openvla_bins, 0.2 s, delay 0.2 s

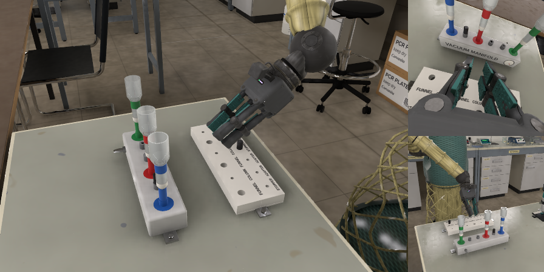R 39 -10 704, -73 67 15, -34 -54 77, 22. Camera 497, 1 -82 -57

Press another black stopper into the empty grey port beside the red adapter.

138 132 146 128 128 128 50
